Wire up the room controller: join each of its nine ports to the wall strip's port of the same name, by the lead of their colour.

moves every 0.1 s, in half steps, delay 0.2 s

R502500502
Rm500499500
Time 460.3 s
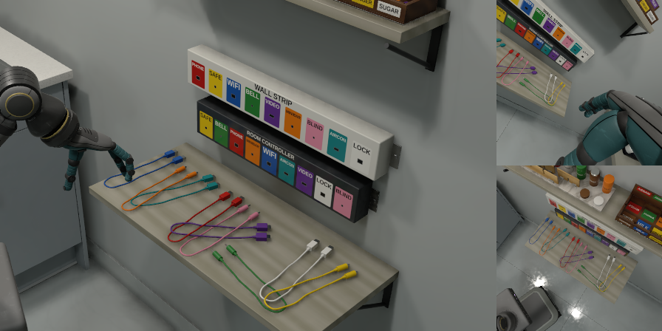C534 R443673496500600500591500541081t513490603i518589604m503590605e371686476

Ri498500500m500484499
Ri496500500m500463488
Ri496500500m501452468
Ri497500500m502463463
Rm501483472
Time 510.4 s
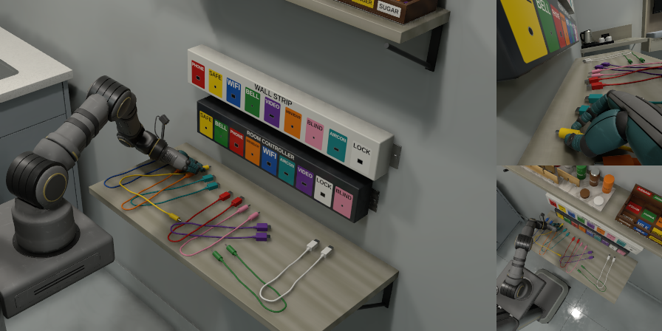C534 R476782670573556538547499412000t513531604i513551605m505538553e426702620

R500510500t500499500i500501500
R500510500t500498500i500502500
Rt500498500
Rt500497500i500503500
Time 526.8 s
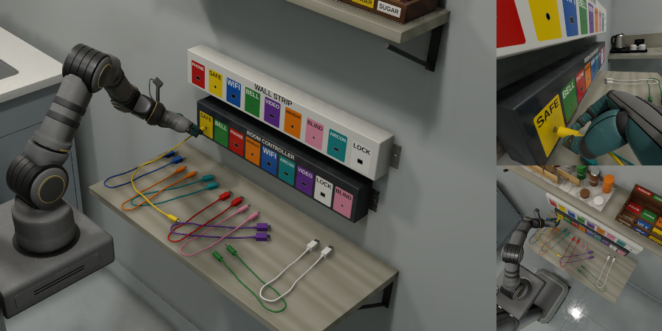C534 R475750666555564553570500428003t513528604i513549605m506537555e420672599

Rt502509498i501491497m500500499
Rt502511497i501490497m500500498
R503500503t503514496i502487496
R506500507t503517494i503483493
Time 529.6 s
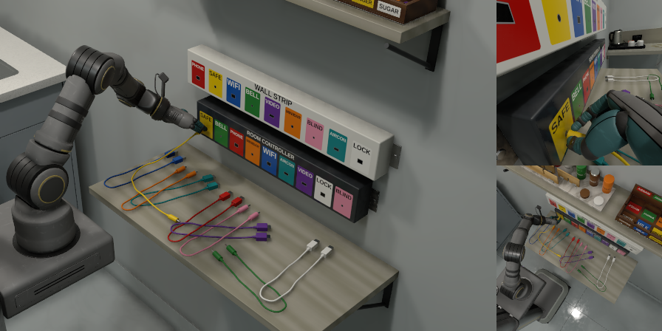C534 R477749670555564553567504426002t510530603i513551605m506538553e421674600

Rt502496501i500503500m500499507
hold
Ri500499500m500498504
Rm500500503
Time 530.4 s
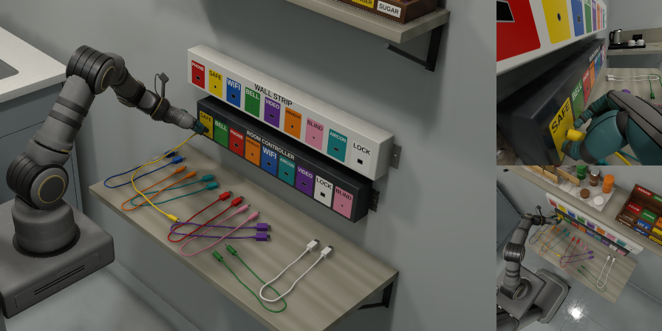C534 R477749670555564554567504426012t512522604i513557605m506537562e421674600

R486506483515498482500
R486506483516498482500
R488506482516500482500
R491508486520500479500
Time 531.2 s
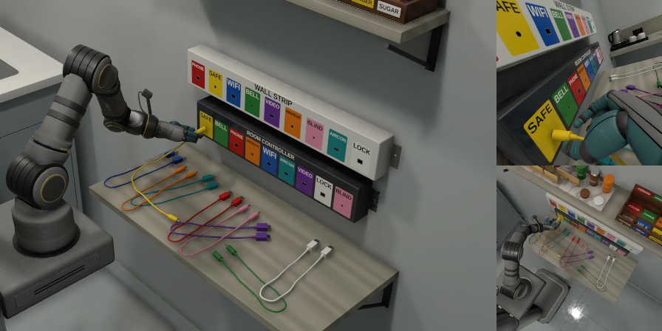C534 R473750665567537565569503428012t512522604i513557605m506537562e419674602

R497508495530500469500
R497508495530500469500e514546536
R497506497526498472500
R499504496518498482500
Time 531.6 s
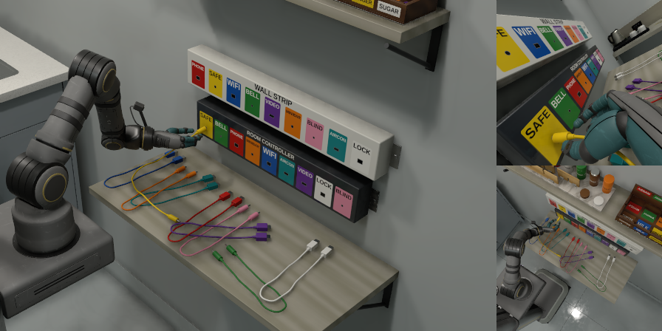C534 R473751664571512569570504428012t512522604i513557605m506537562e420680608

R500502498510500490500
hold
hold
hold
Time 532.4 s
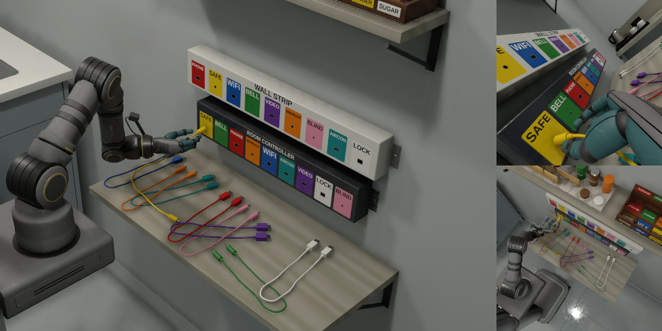C534 R472751664571496570570504429011t513523604i513557605m506537562e422686613

Rt500504500i500497500
Ri500496500
Rt500504500i500496500
Rt500504500i500496500
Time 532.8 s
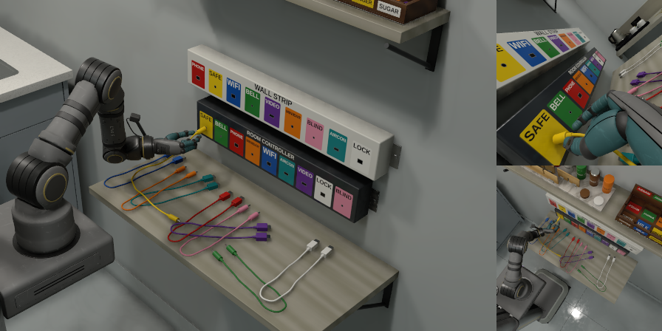C534 R473752664571496570570504429004t513528604i513553605m506537562e422687613

Rt500504500i500496500
Rt500499500i500496500
Ri500496500
Ri500496500
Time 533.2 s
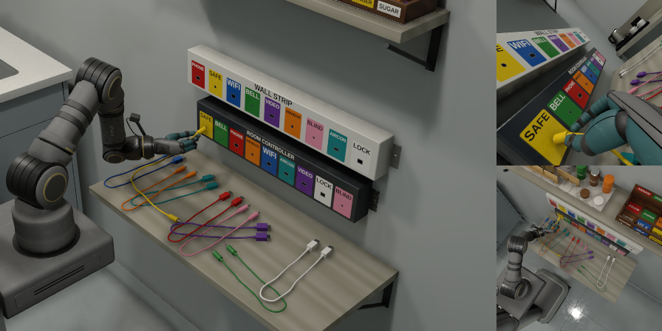C534 R473752664571496570570504429000t512531605i513548605m506537562e422687613

Ri500495500
Rt501504499i501497499
R502496502t501510497i501492496m500500498
R505492503498500502500t501515495i502487494m500500497
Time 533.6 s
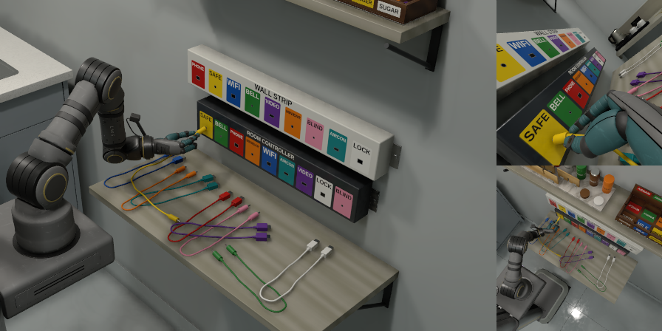C534 R473752664571496570570504429000t512528605i514545606m506537562e422687613

R507492505t501515495
R510494506t502515495i502487495m500500497
R510498510t503515495i503486494
R513498513m500500497
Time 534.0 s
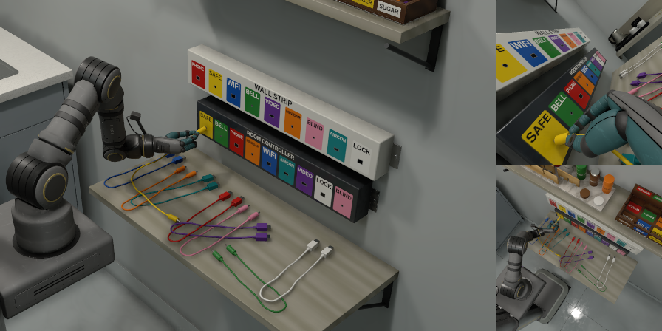C534 R473751664571497570570504429000t511531604i514544605m506537560e422686613

R516500517
R518500518m500500497
R516500519
hold
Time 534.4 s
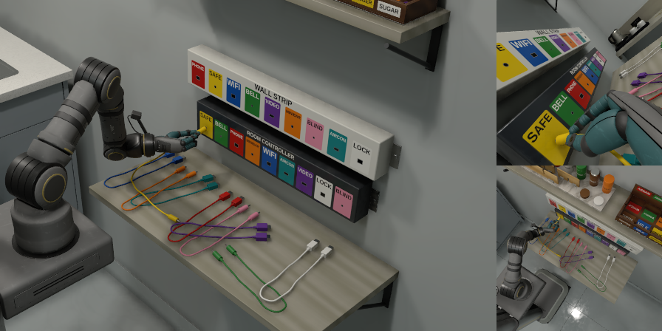C534 R473751665572498570570504429000t511532604i514544605m506537557e422686613

Rm500500498
hold
R516498519
hold
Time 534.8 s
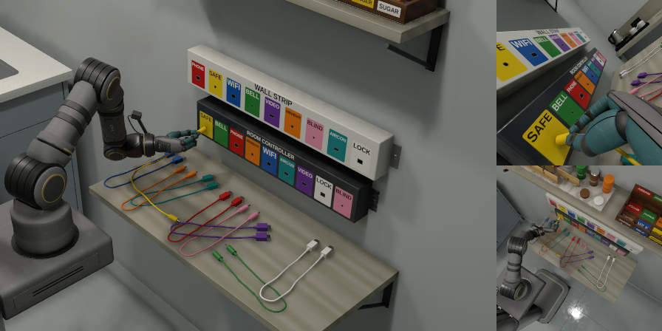C534 R473751665572498570570504428000t512532604i514544605m506537554e422687613

hold
R519494520
R519494522
R519494522
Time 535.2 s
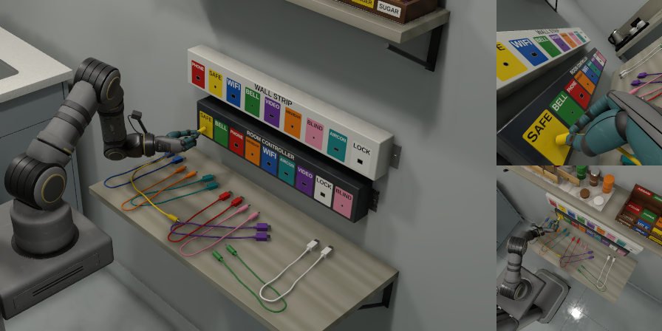C534 R473751665572498570570504428000t512532604i514544605m506537554e422687613

hold
hold
R514500515m500501499
R505500505t501511496i502489495m500501500
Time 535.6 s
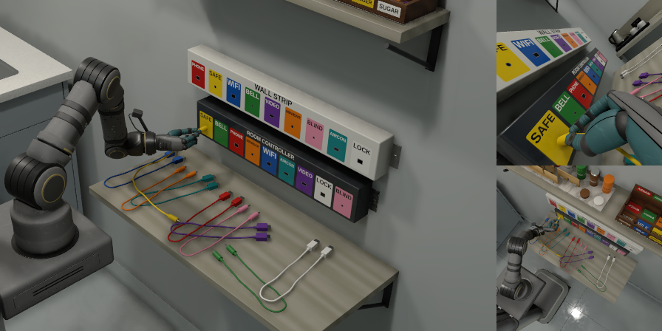C534 R474750666572498570570504428000t513532604i514544605m506537554e422686613

R497500495498500500500t500501499i500500499m500501503
R494500493t500491500i499511500m499499507
Rt500488500i499514500m499499507
Rt500488500i499515500m500499506
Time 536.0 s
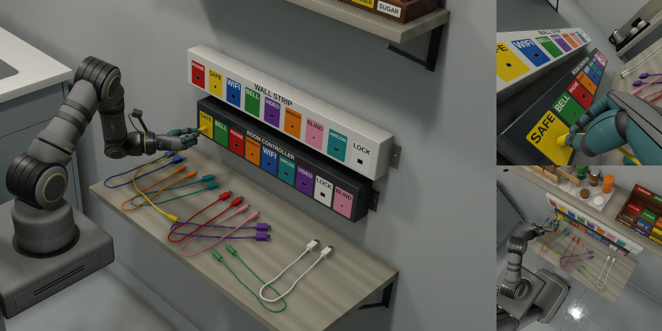C534 R474750665572498570570503428000t513531604i514545605m506538555e422686613

Rt500494500i499507500m500499505
Rm500500504
R502498498t500500501
R493484489
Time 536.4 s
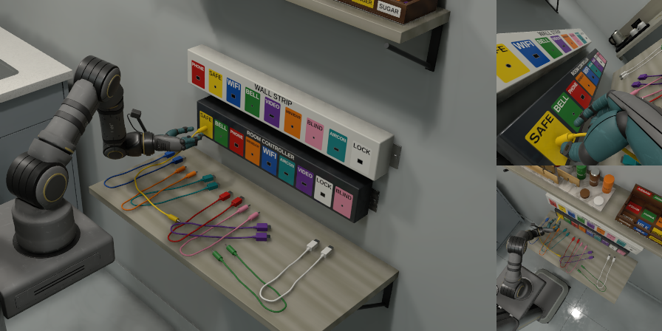C534 R473750665572498570570503428015t513520604i513559605m505536562e422685612

R481468478
R457460454498506502500
R433462431497514505500m500500499
R418478416493528508500
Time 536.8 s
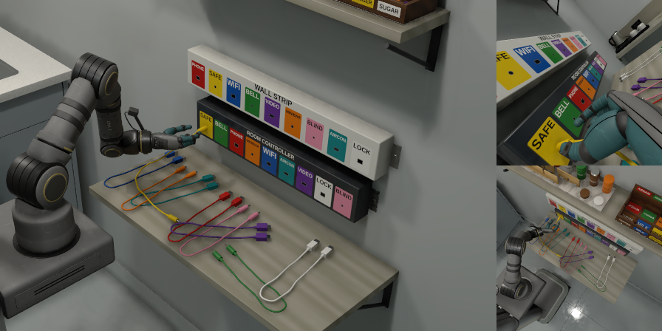C534 R471747662572498570570503428016t513520605i513559605m505537564e421683611

R413496411490542510500
R421514419487554517500m500500499
R433524431486562521500t500502500i500499501
R451526447487566523500t500505499i500498500e487518525
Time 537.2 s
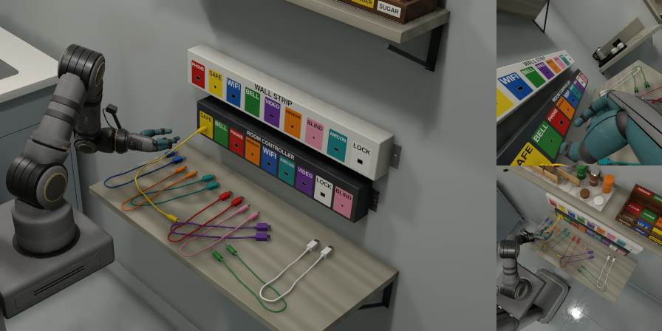C534 R457744647583505556556503417015t513520605i513559605m505537563e415676606

R465526461489570525500t501510498i501493499m500500498e486520530
R478526474494570526500t500500499i500498500m500500501e484522530
R488526482496570528500t500497500m500500501e500528529
R495530485500568527500m500500501
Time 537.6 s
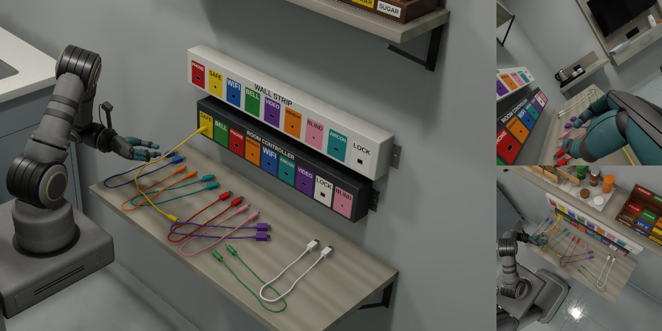C534 R449749637596521518518502402008t513526604i513555605m505537561e412678610

R497536484502568526500
R496548480504568526500
R496556474506566525500
R501566467509562523500
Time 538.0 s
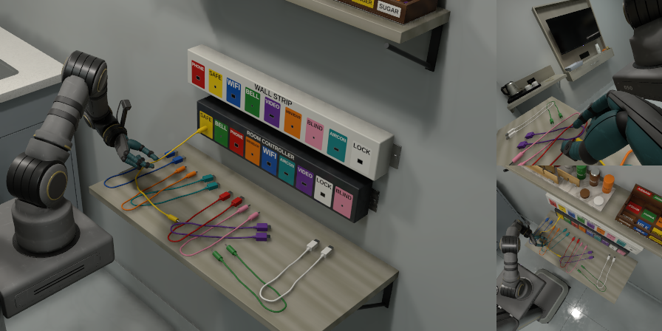C534 R447755633591536478476501403012t513522604i513557606m505537563e414683615

R508572461511556520500
R516568464507540515500
R522556469506524509500
R516532480
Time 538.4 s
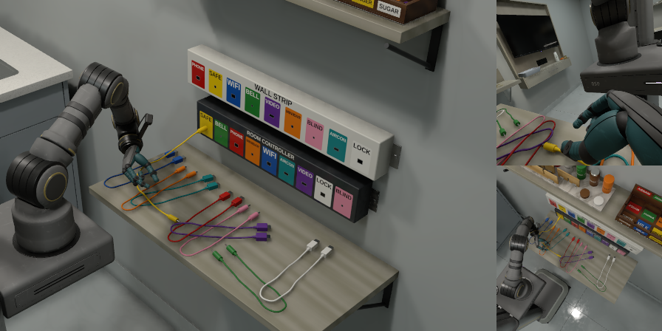C534 R447767626571549449442500418013t513522604i513557606m505537562e422692617

R510514488
hold
hold
hold
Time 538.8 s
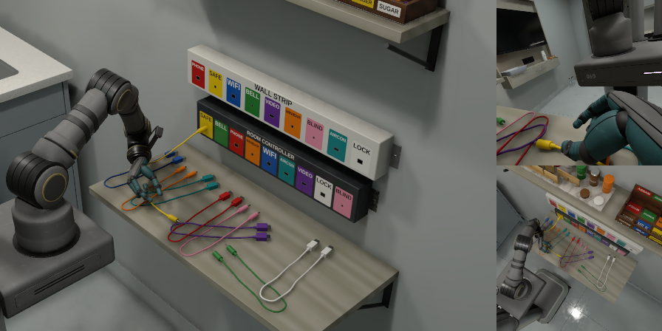C534 R449773623566551445437500423013t513522604i513557606m505537562e427695616

R508502492500498500500
R519506484
R535510472500496500500
R543516464500494500500
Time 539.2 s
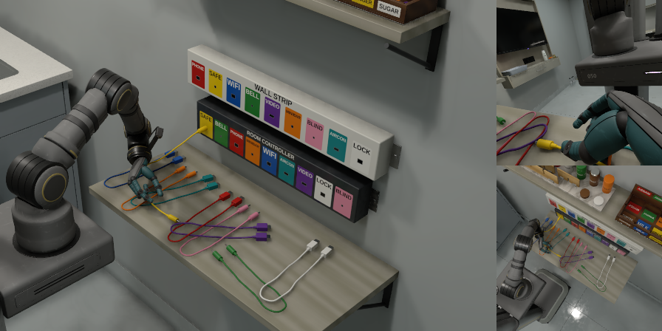C534 R450774622566551446437500422013t513522604i513557606m505537562e427695616

R546526459
R543536462500496500500
R531538473
R517534486
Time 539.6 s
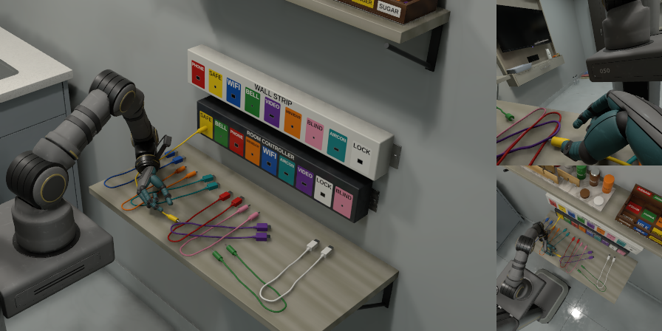C534 R457777616568551448439500421013t513522604i513557606m505537562e429695614

R507520494
hold
hold
hold
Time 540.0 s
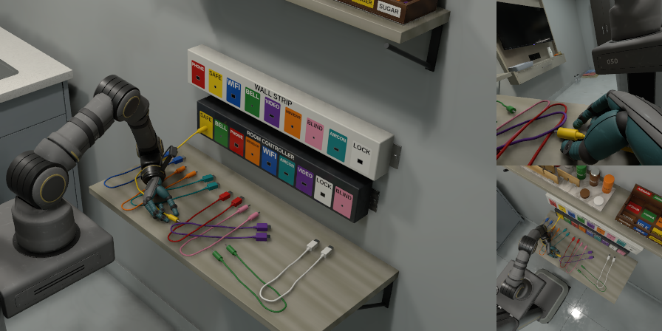C534 R460782614568551448440500420013t513522604i513557606m505537562e431698615

hold
Rt499500501
Rt499502501i500497500
Rt499505500i500495500
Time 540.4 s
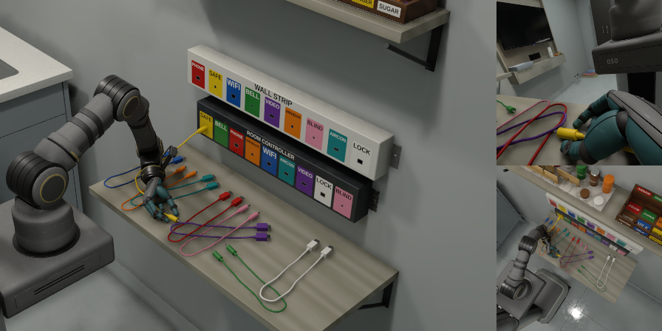C534 R460782614568551448440500420013t513521604i513556605m505537562e431698615

Rt499506500i500494500
Rt499507500i500494500
Rt499506500i500493500
Rt499506500i501493500
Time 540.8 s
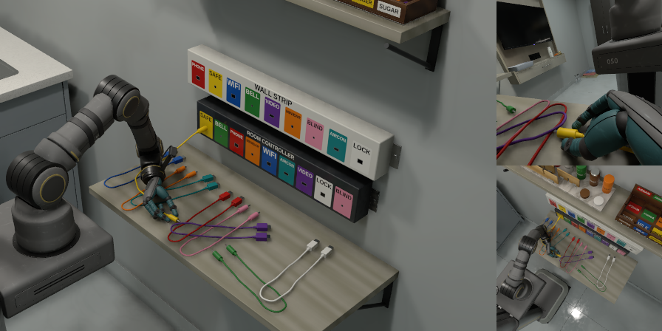C534 R460782614568551448440500420007t514525605i513553606m505537563e431698615

R502502500t499503499i500496499
Rt500507497i501492497m500500499
R502502500t500511496i502488495m500500497
Rt500512496i502487495
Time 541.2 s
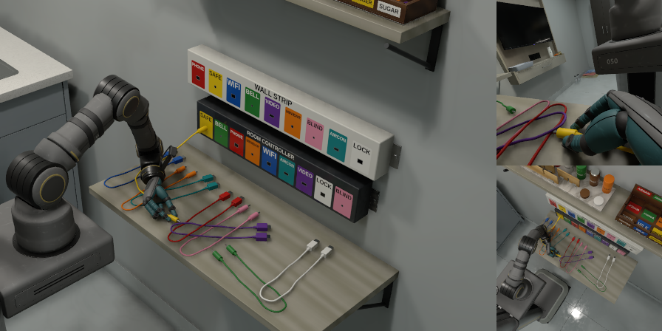C534 R460782614568551448440500420003t514528605i513550607m505537562e431698615

Rm500500497
Rm500500497
hold
hold
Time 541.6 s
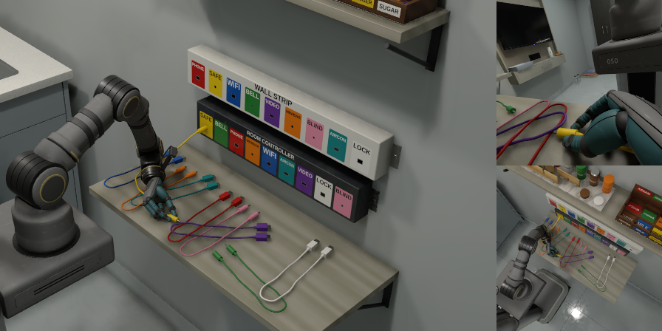C534 R460782614568551448440500420002t514528605i513549606m505537559e431699615

R500482502500496500500m500500497
R501460504500492500500
R500430510500480500500t501510497i502490497
R500410518502468500500t500507498i501494498m500500498
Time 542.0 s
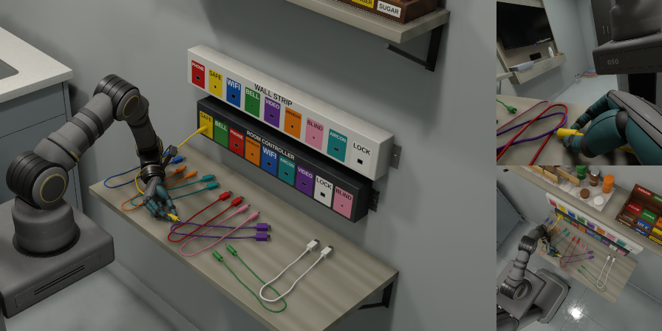C534 R460781614569551449441499419002t513528605i513549606m505537556e431698614

R500396527500456500500t500506498i501495498
R501394533500446500500t501507498i501493498m500501500
R502396536500440500500t501508498i501492497
R502398536500436500500t501509497i501490497m500501500
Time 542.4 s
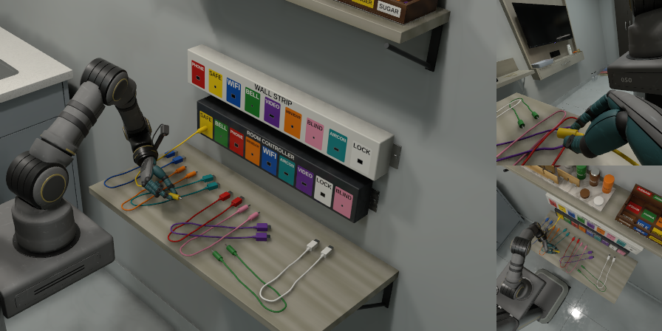C534 R460765618578552465459500409002t513528605i513550606m505537554e426686610

R502400536500436498500t501510497i502489496m500500499
R504402536500436498500t501511496i502489496
R506402536500436498500i502488496m500500499
R508402537500436500500t501512496m500500499
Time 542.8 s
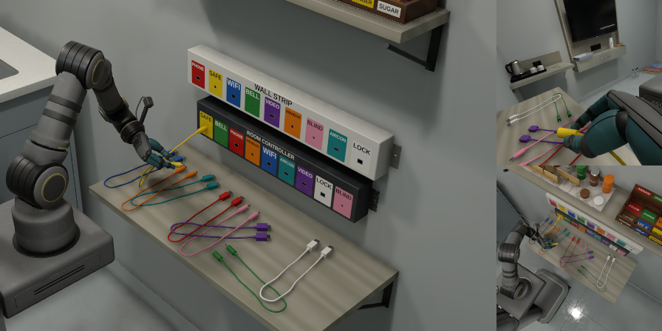C534 R461747626586552497496500400002t513529605i513549606m505538554e416671600

R508402537500436500500t501508498i501492498
R511402541500438500500t501505499i501495498
R519406547500438498500m500500501
R529414557500440498500t501507498i501494498m500499502
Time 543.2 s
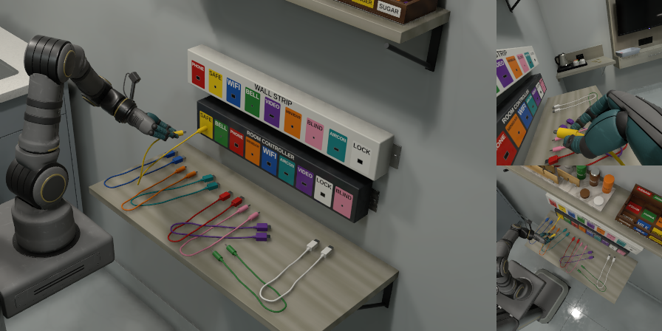C534 R462730634580552530535501406003t513528604i513549606m506538553e404661585

R548434569500450498500
R562458576500462500500t501508498i501493498
R563482570500476500500t501509497i501491497
R553498554t501510497i501490497m500501499
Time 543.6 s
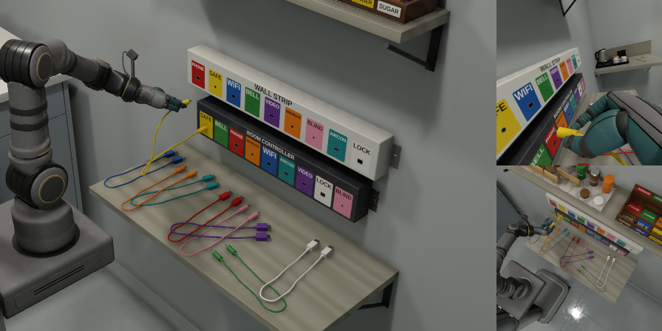C534 R467716645566551555565500424002t513528605i513550606m506537555e396658573

R533504529t501511497i501489496
R517504513i502488496m500501498
Rt501508498i501491497
Rt501505498i501494498m499500500
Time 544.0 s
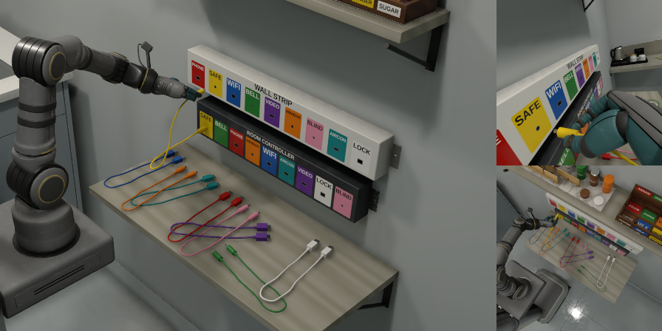C534 R474715654561552560570500429002t514529605i513549606m506538554e401659578

Rm500499502
hold
Ri501495499
hold
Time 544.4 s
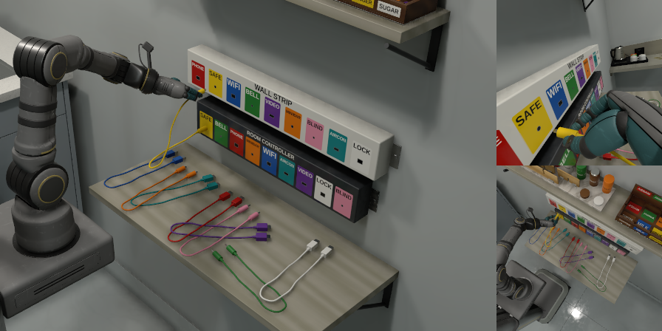C534 R475715654561551560570500429003t514528604i513549605m505537554e402659578

R502500502
hold
hold
hold
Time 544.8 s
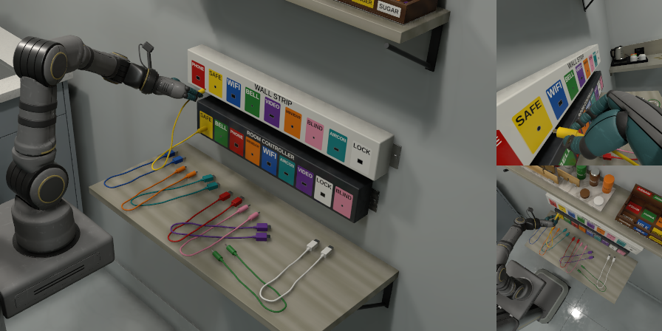C534 R475715654561551560570500429003t514528604i513550606m506537555e402659578

R507500505497500505500t501506499i501493498m500500501
R512498510493504508500t501507499
R518498515490506510500
R520498514490506510500t501507498
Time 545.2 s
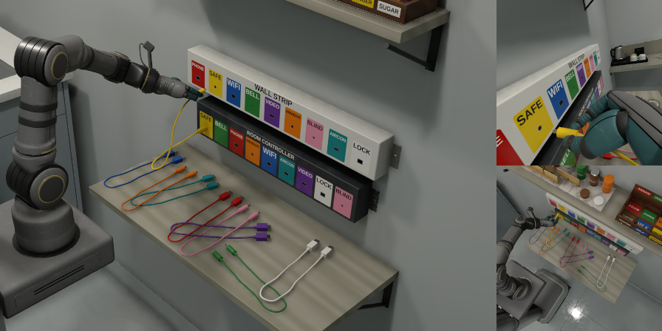C534 R475715655561553560570500429003t514528604i514549606m506537555e402659579

R520498514490506510500m500500499
R518498515492506510500
R515498513493504506500
R513498511
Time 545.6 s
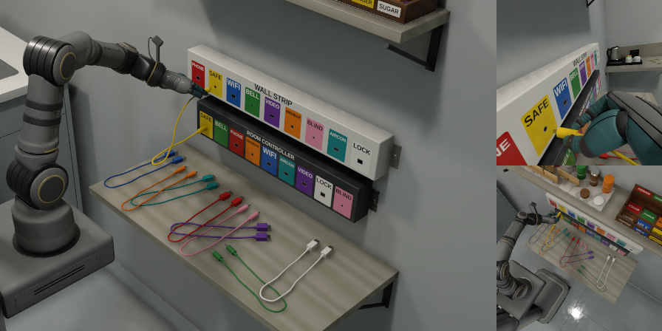C534 R478715657559560554567500426002t514528605i514550606m506537555e405660582

R512500510
R512500510
hold
hold
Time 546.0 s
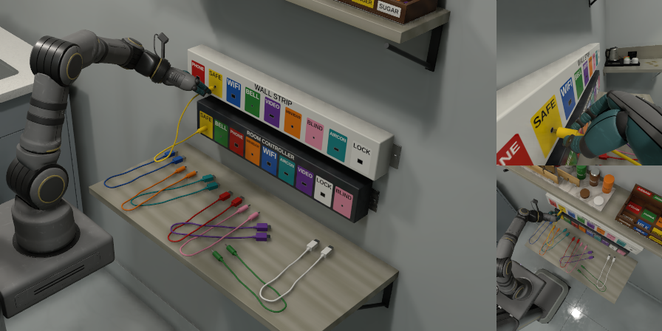C534 R480715659559562551566499425002t514528605i514550606m506537555e408662585

Rt502508498i501491497
R505500503t502509497i501490496m500501499
Rt502511497i501489496m500501498
Rt502512496i502488495
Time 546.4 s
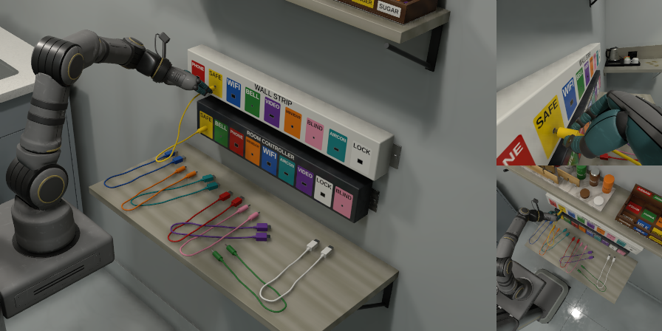C534 R481715660559562551566499425002t513528604i513549606m506537555e408662586

Rt503516495i503485494
R507500505t503517494i503484493
R510500506500500502500i503484494
R510500510
